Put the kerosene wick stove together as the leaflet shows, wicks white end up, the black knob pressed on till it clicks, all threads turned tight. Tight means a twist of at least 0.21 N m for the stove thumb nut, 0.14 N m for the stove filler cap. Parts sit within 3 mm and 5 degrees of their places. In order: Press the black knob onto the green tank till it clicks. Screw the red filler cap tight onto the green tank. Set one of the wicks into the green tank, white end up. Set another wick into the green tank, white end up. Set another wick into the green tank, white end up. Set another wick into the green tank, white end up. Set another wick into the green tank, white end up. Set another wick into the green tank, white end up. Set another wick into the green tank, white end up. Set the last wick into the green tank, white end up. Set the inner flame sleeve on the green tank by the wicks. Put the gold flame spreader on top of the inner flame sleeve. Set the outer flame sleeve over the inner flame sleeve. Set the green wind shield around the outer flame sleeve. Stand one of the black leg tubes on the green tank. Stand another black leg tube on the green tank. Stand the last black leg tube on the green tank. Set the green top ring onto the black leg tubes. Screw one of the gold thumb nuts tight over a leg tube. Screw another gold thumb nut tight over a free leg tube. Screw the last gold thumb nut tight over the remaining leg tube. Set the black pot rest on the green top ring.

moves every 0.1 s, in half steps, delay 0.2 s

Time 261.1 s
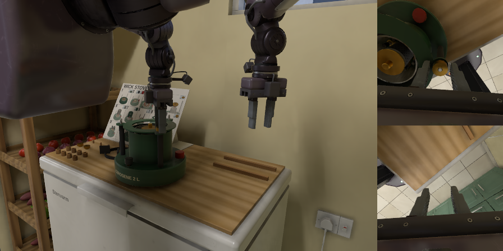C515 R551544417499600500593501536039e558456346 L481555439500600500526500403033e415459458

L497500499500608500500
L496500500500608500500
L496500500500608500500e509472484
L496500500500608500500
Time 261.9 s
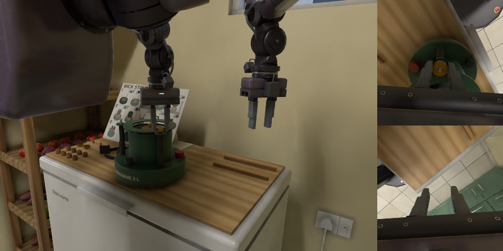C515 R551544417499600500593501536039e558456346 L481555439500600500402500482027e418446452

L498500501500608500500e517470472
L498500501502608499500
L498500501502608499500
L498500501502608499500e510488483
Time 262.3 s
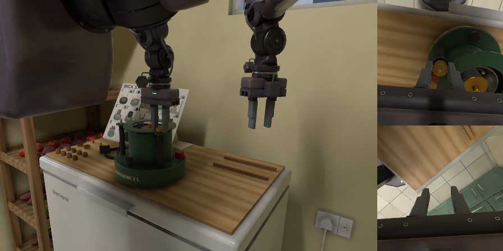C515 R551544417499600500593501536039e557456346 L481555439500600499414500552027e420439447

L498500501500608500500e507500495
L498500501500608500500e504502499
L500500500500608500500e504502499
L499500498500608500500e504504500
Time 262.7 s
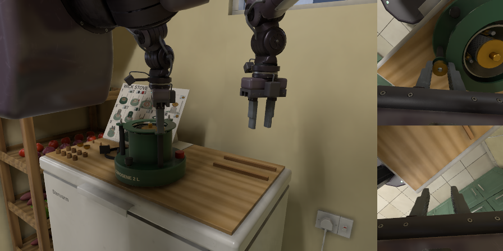C515 R551544417499600500593501536039e557456346 L481555439500600500490500600027e422436443

L499500498499610498500e504502500
L499500498499610498500e503502501
L499500498500608500500e501506504
L499500498500608500500e500508504
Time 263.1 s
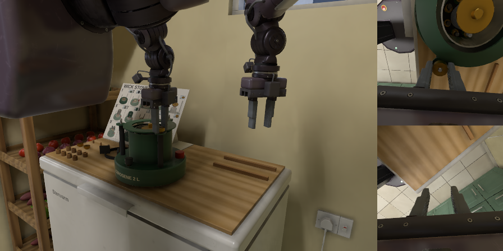C515 R551544417499600500593501536039e558455346 L481555439500600500567500574027e422435442

L499500498500608500500e504502499
L497500499500602500500
L497500499500562500500
L497500499500520500500
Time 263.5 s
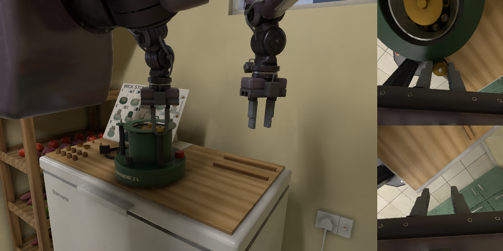C515 R551544417499600500593501536039e558456346 L481555439500600500600500502027e422435442

hold
hold
L497500499500500500510
L497500499500498500500
L497500499500496500500
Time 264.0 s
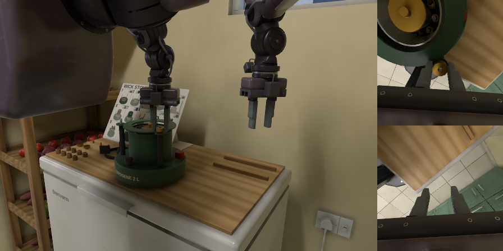C515 R551544417499600500593501536039e558456346 L481555439500600500599500483027e423434441

L497500499500488500500
L497498499500448500500
L497498497499406498500
L495500498499386498500
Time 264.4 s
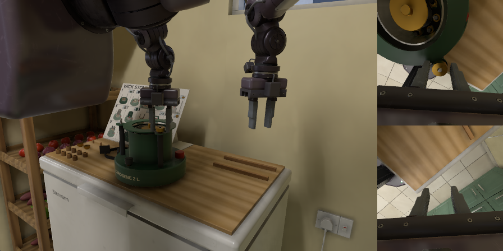C515 R551545417499600500593501536039e558456346 L481555439500600500600500493037e423434441

L496500500500382500500
L497498499500384500500
L499498498500384500500e496532521
L497498499500382500500
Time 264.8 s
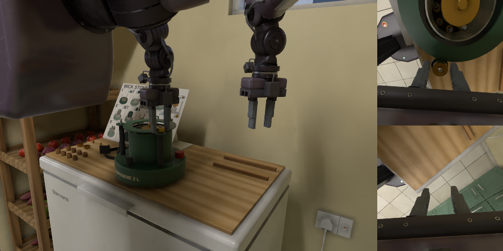C515 R551544417499600500593501536039e558456346 L481555439500600500571500571037e420441448

L497498499500382500500
L497500499500384500500
L497500499500384500500
L496498500500382500500e496528512
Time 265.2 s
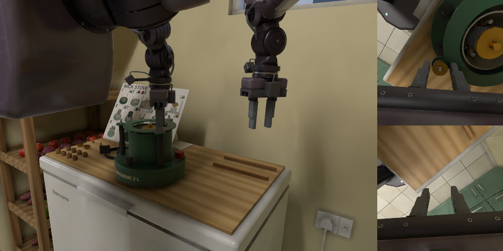C515 R551544417499600500593501536039e558456346 L481555439500600500489500599037e417448453

L497498497500382500500
L497498497500384500500
L497500499500384500500
L497500499501382502500e503514503
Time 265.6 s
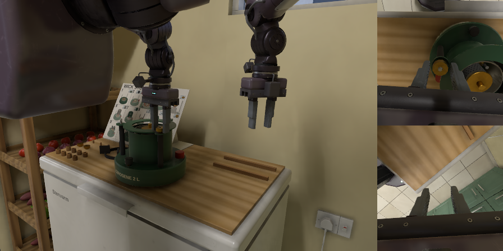C515 R551544417499600500593501536039e558456346 L481555439500600500415500553037e415455457

L496500500501382502500e507502497
L497498499502382499500e507494495
L497498497500382500500
L497498499500384500500e504502499
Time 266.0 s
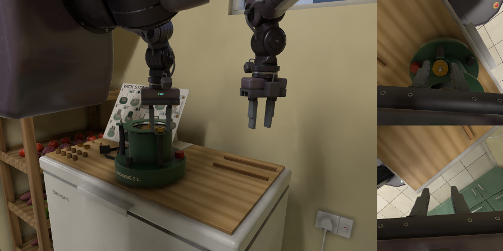C515 R551545417499600500593501536039e558456346 L481555439500600500406500467037e415459458

L496500500500384500500e502500499
L497498499500384500500e504498499
L497500499500382500500e504500499
L497498499502382499500e502502499
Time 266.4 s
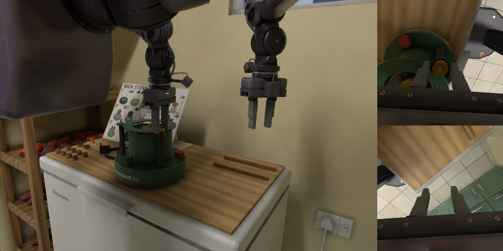C515 R551544417499600500593501536039e558456346 L481555439500600500466500406037e415459458

L497498499500390500500
L497498499500432500500e500514504
L496500500500476500500
hold
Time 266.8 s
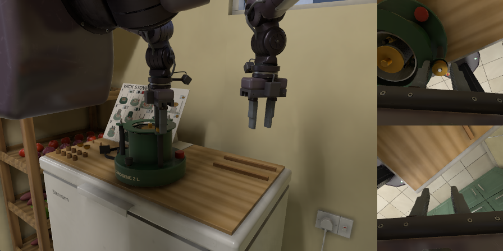C515 R551544417499600500593501536039e558456346 L481555439500600500546500411037e415460458

hold
L497498499499502498477
L497498499499510498500
L497500497500548500500
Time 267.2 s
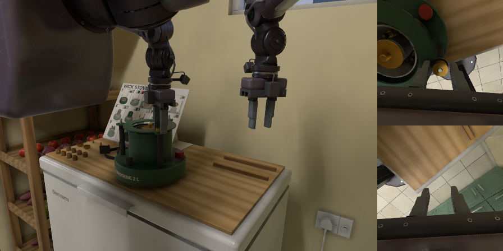C515 R551544417499600500593501536039e558456346 L481555439500600500550500414037e415460459

L497500497500590500500e512472487
L497498499500606500500
L497498499502608499500
L497498499500610500500
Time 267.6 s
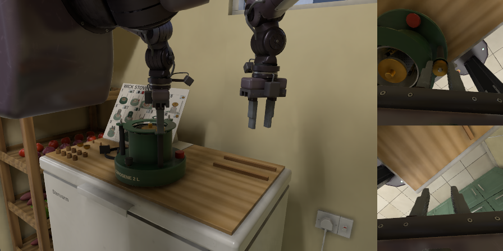C515 R551545417499600500593501536039e558456346 L481555439500600500506500400025e415457458

L497498499500610500500e510468483
L497498499500608500500
L497498499500608500500
L497498499500610500500e512470480
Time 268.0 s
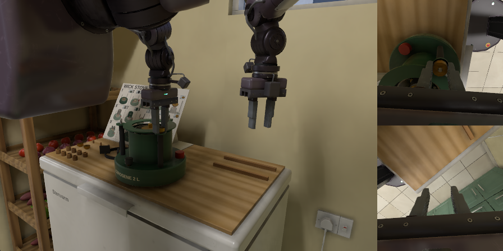C515 R551544417499600500593501536039e558456346 L481555439500600500430500428025e417451455

L497498499500610500500
L497498499500608500500
L497498499500608500500e512470476
L497498499500610500500
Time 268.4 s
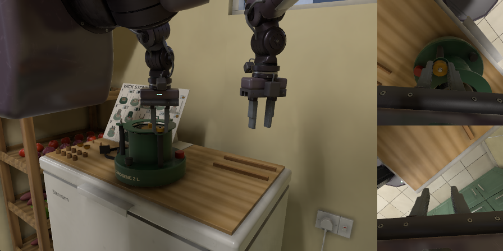C515 R551544417499600500593501536039e558456346 L481555439500600500400500493025e419444451

L497498499500610500500e516470470
L497498499500608500500
L497498499500608500500e507490486
L497496499500610500500e501504502
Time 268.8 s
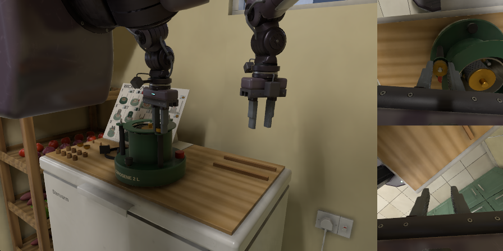C515 R551544417499600500593501536039e558456346 L481555439500600500435500576025e421438445

L497496499500606500500e501506504
L497496499500586500500e503504501
L497496499500564500500
L497496499500556500500e506498493
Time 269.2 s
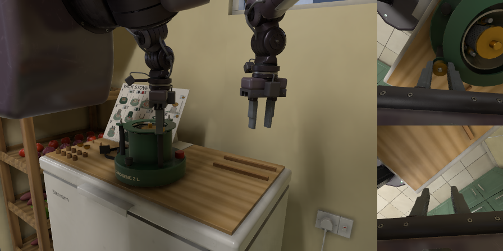C515 R551544417499600500593501536039e558456346 L481555439500600500510500600025e422436443

L497496499500554500500e503504501
L497496499500554500500
L497496499500554500500e504502500
L497496499500554500500e501506504
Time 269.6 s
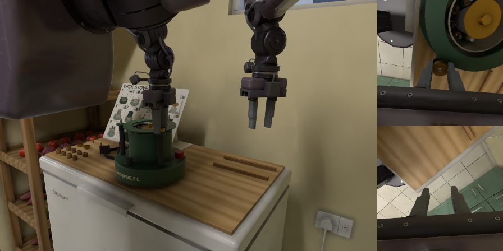C515 R551544417499600500593501536039e558456346 L481555439500600500551500586025e422436443

L497496499500554500500
L497496499500556500500e503504501
L497496499500554500500
L497496499500542500500
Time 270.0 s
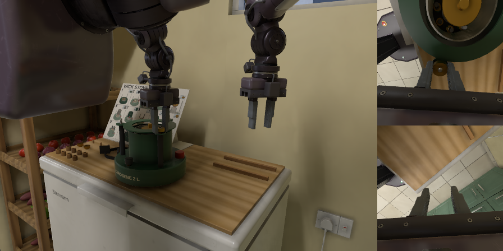C515 R551544417499600500593501536039e558456346 L481555439500600500580500560025e422436443

L497496499500530500500
L497498499500488500500
hold
hold
